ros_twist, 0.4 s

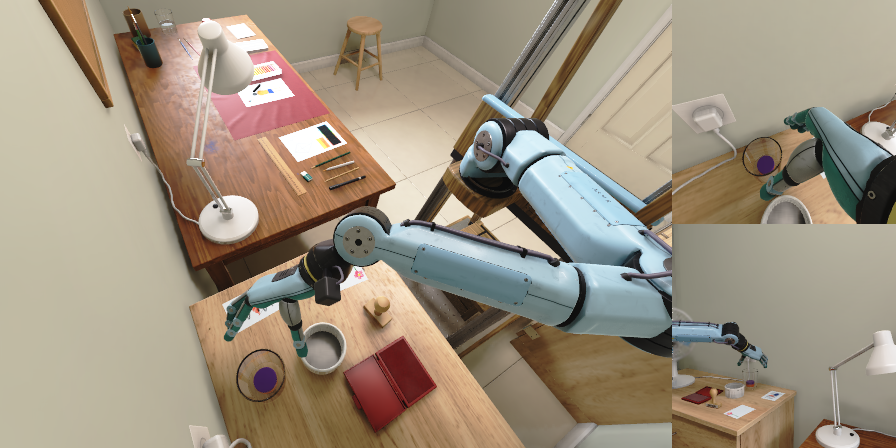R 879 57 991, 39 42 -82, 74 -68 0, 96, tips 15 -12 123, 21 106 124, 4 106 125, -13 107 122, -28 104 102. Camera 875 204 1500, -33 -47 -82, -87 50 7

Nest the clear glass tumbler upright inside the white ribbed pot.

twist: {linear: {x: 0.041, y: 0.047, z: -0.097}, angular: {x: 0.00, y: 0.00, z: 0.00}}
gripper: {position: 0.096}
thumb: {thumb_x: 0.000, thumb_y: 0.000, thumb_z: 0.000}
index: {index_x: 0.000, index_y: 0.000, index_z: 0.000}
middle: {middle_x: 0.000, middle_y: 0.000, middle_z: 0.000}
ring: {ring_x: 0.000, ring_y: 0.000, ring_z: 0.000}
little: {little_x: 0.000, little_y: 0.000, little_z: 0.000}
